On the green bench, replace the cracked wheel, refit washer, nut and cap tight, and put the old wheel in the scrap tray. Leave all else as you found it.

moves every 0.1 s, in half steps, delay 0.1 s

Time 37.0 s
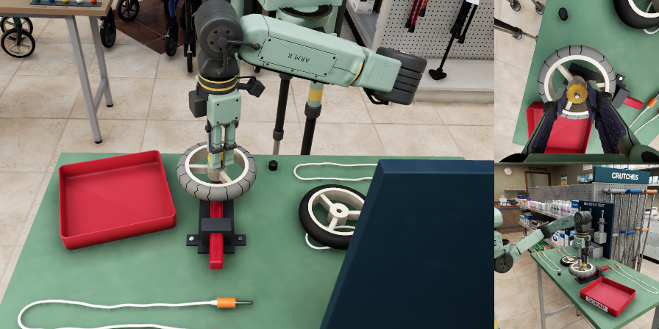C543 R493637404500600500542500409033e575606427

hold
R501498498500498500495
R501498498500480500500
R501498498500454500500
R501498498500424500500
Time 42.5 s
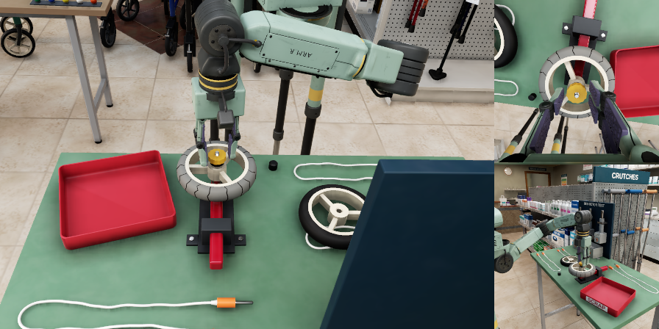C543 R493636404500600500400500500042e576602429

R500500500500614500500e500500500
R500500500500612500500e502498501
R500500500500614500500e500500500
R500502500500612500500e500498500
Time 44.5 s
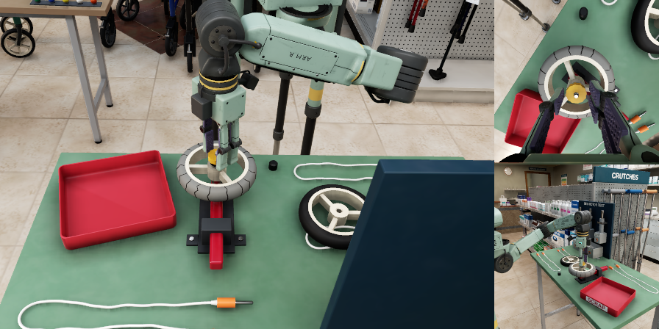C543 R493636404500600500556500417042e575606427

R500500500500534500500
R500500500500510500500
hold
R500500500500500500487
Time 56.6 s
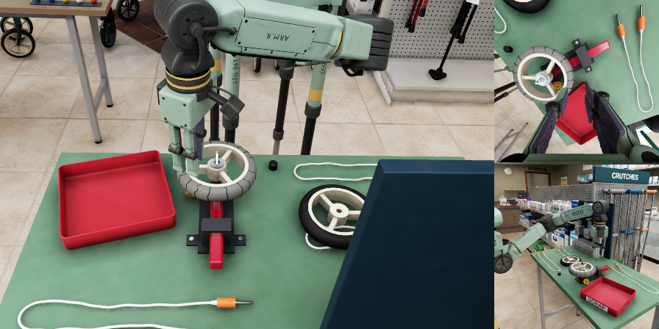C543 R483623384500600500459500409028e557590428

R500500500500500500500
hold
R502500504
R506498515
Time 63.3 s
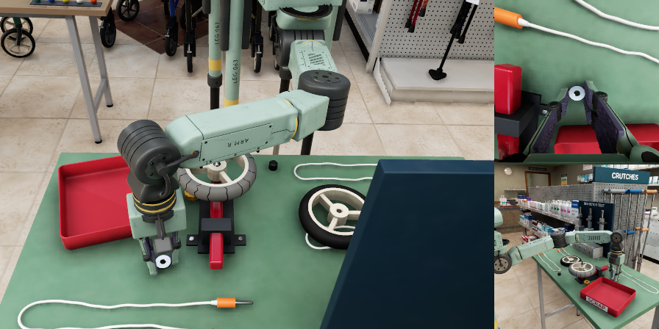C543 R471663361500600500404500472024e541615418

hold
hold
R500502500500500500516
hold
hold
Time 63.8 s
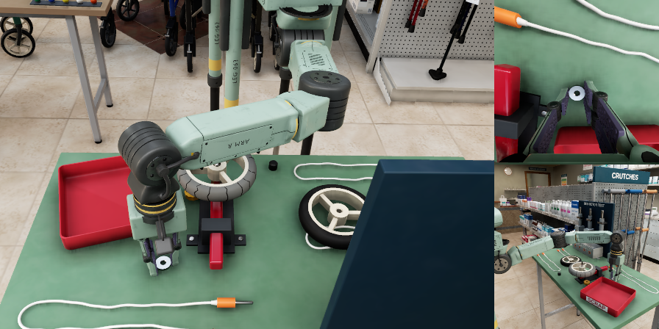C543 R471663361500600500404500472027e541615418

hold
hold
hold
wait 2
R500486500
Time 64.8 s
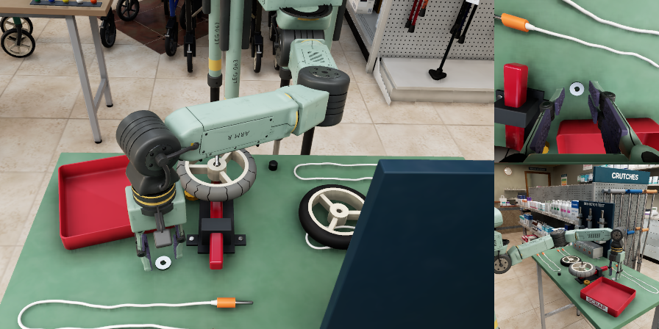C543 R472654361500600500404500473041e539609419

R517396520500508500500e500456513
R534404538501510498500
R551426556501510498500
R563448570500510500500
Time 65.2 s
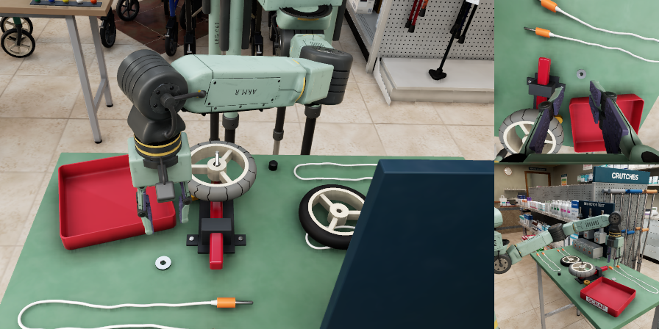C543 R477633367500600500402500479044e545600422

R570468580502512501500
R573486583503512500500
R575498584503510500500
R575506584503510500500
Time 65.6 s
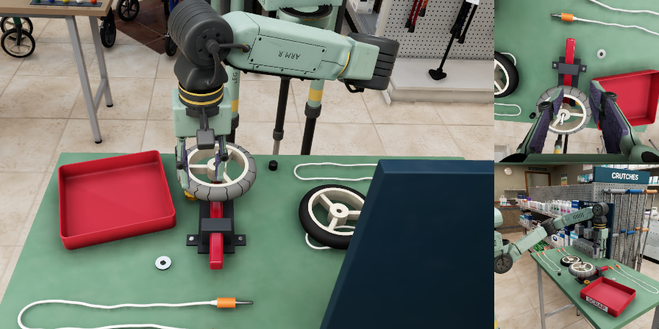C543 R492627384500600499401500487044e569597428

R571512581503510500500e590518530
R561520569503510500500e576512532
R549530557503510500500e567500538
R531536536503508500500e544498528
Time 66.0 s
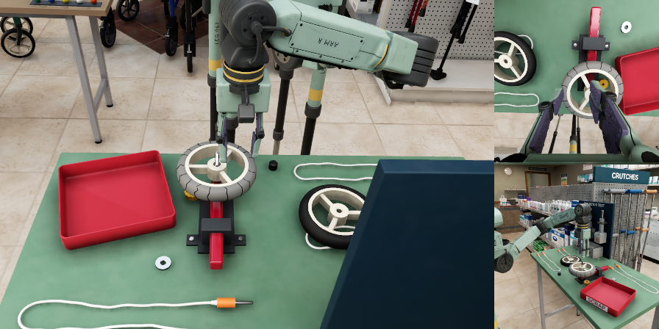C543 R506630400500600499400500495044e586599435

R514536518503506500500
R505530506
R502518501
R502508501
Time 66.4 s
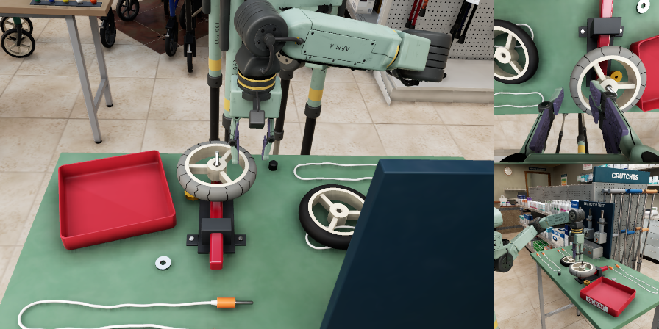C543 R509636404500600500400500498044e589601437

hold
hold
hold
R498516499
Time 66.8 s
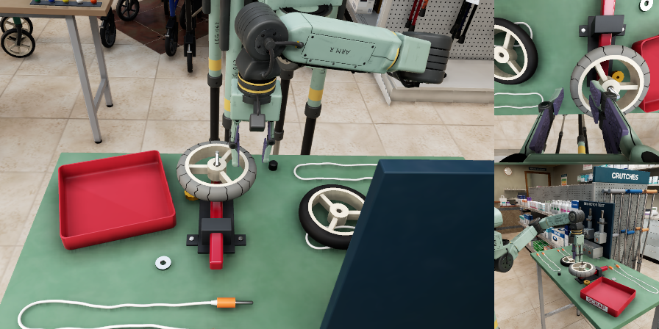C543 R509637404500600500400500498044e590601437

R498530499
R500536500
R500536500
R500528500
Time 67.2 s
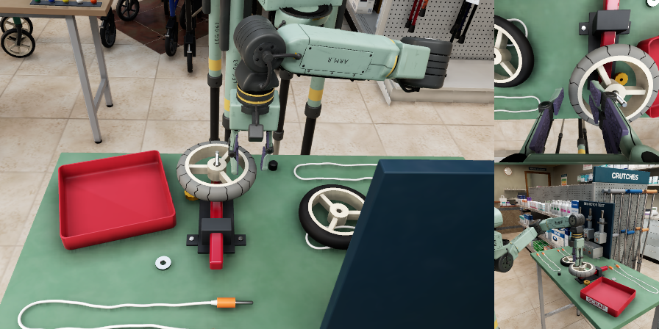C543 R509644404500600500400500498044e591604436

R500518500
R500508500
hold
R500500500500500500474
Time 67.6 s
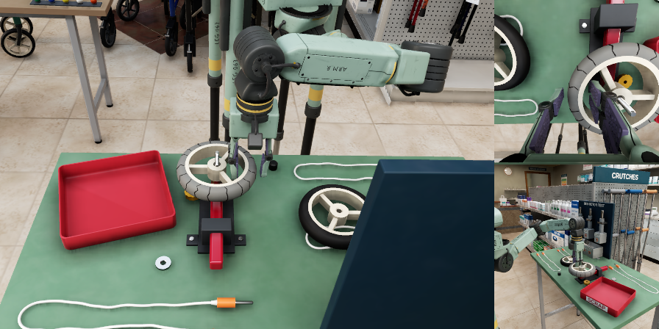C543 R509646404500600500400500498044e591605436

hold
hold
hold
hold
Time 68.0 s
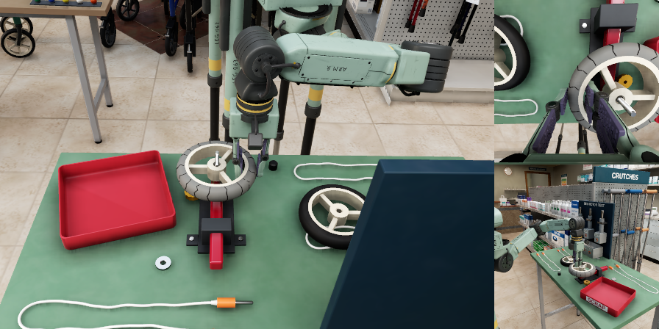C543 R509646404500600500400500498028e591605436

hold
hold
hold
hold
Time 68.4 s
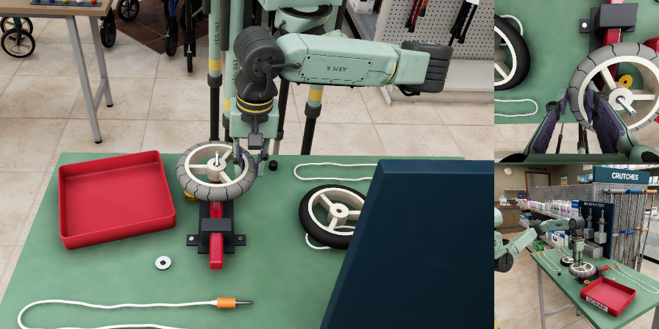C543 R509646404500600500400500498027e591605436

hold
R500484500
R500464500
R500448500
R500442500
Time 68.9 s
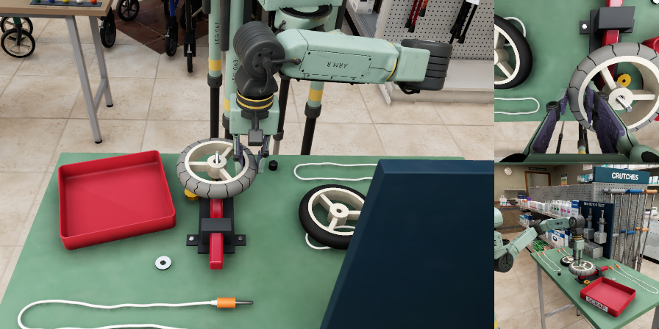C543 R509642404500600500400500498027e590602437

R500440500
R496442499
R482450497500502500500
R463460492500504500500e460484483
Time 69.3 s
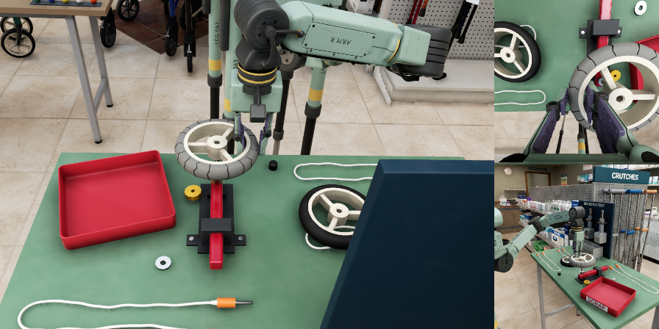C543 R508629404500600500400500499027e586596437

R434472488500506500500
R410484483499506502500
R396492482499508502500
R392498481499508502500
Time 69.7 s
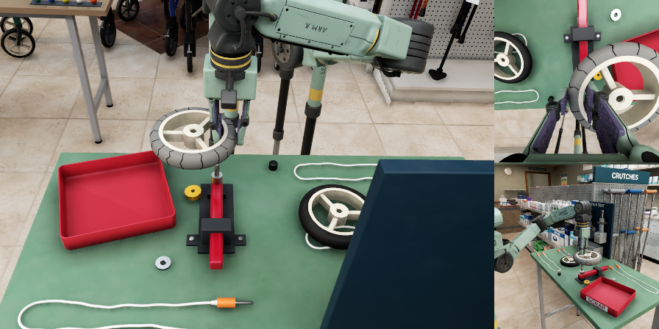C543 R493624401501600501400501503027e569592430

R390506480499508502500
R391514478499508502500
R397530480498508503500
R413548482498508503500
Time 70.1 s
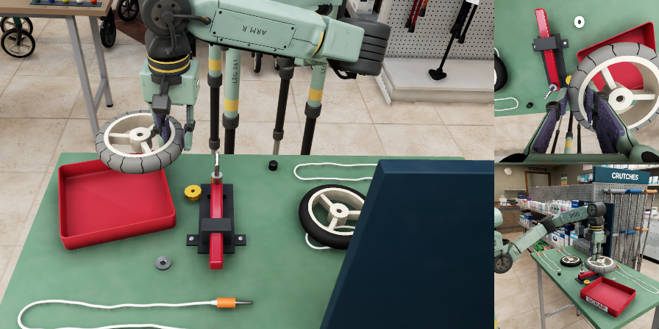C543 R469626397502600501400502509027e548593425

R441570488500508503500
R468584493500508503500e486548479
R490588497498506503500
R498582499499504502500
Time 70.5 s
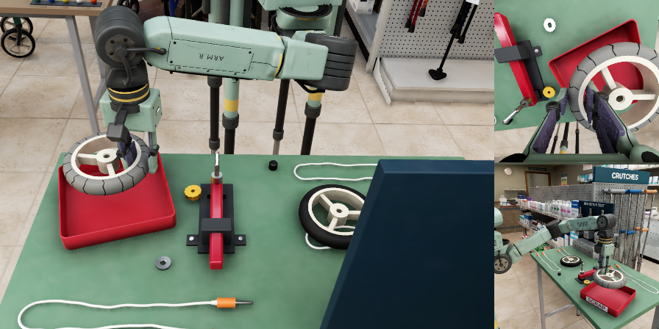C543 R458642394501600500401501515027e542601421

R500566500
R500552500
R500542500
R500534500
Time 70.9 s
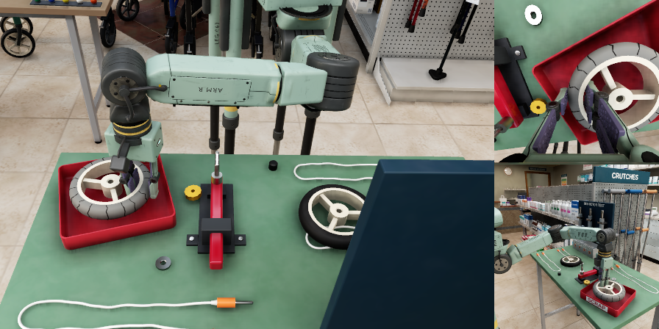C543 R458656394501600500401501516027e544607420

R502524501
R500516500
R500506500
hold
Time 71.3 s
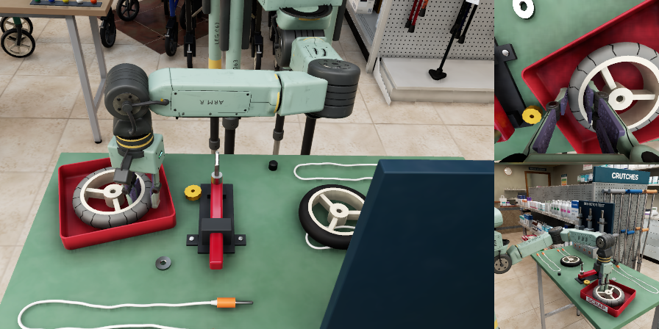C543 R458660394500600500401500516027e545609419

hold
R500502500500500500514
hold
hold
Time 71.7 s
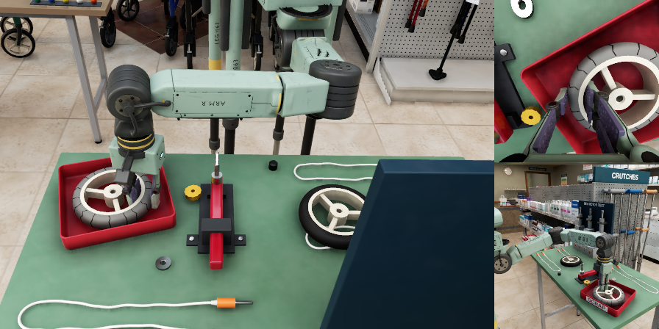C543 R458661394499600500401499516031e545609419

hold
hold
hold
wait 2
R500486500
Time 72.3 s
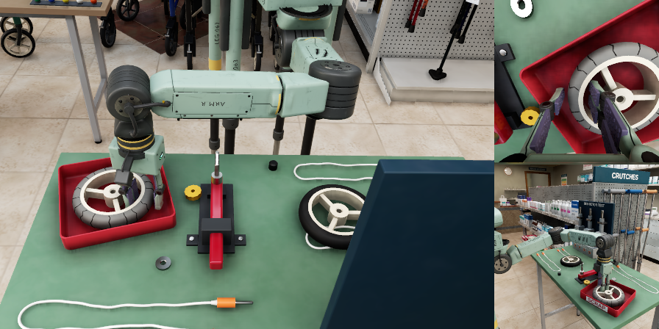C543 R458661394500600500401500516041e545609419

R500470500
R500456500
R502448501500504500508
R508448503501518498500
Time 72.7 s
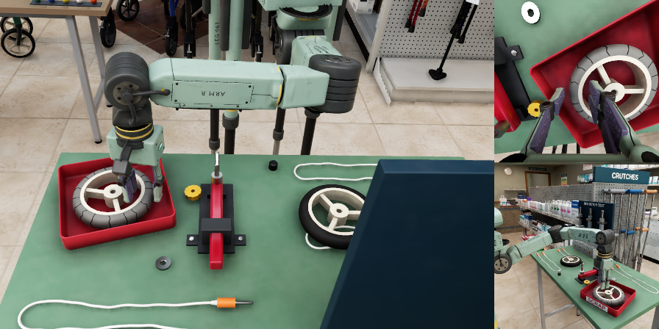C543 R458652394500600500401500517041e544605420

R515450506504536495500
R527462510505556494500
R540472517506574492500
R547486521506582492500
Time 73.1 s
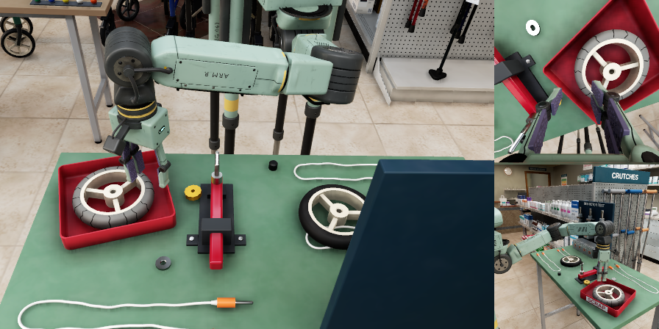C543 R464644397504600502416502554049e546602421

R548496519508584493500
R548508519509584492500e529494504
R546518519507582490500e531496506
R540530517506576492500e529508502
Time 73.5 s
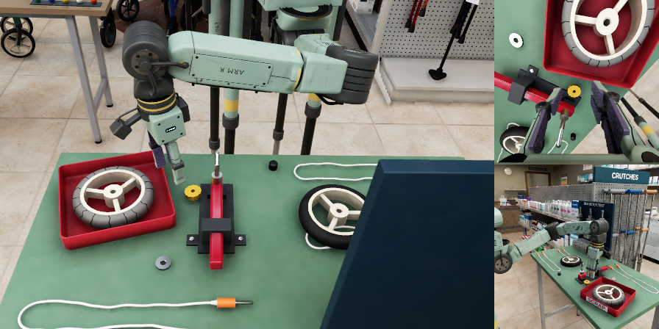C543 R475645401512599502463502593049e553602422

R529538512508566493500e525500504
R518538506505540496500e516494505
R510532503501514498500
R506524499
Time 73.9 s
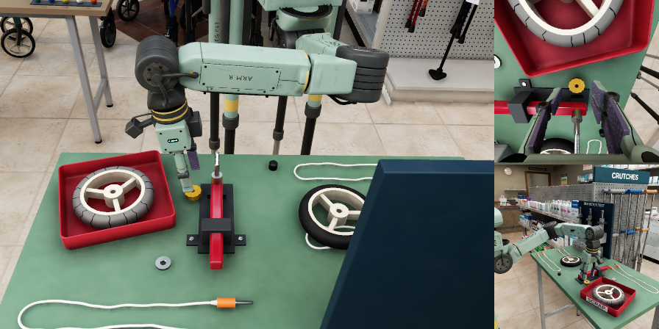C543 R479652403516599501495500600049e557603422

R501514498
R500506500500500500500
hold
hold
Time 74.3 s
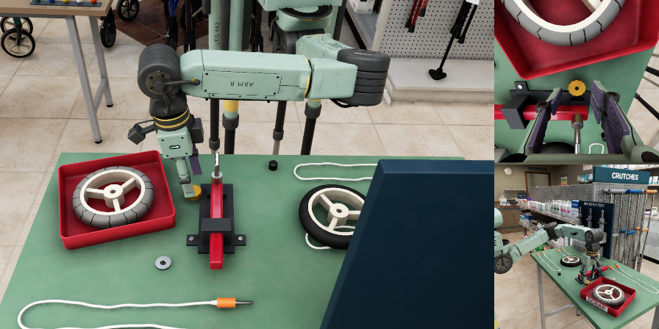C543 R479654403516599501495500600049e558604422

R502512501
R504522501
R504526501
R504524501
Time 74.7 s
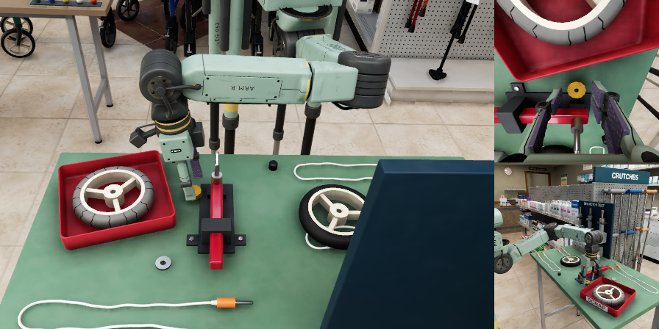C543 R480658403516599501495500600049e559606422

R504518501
R503514500
hold
hold
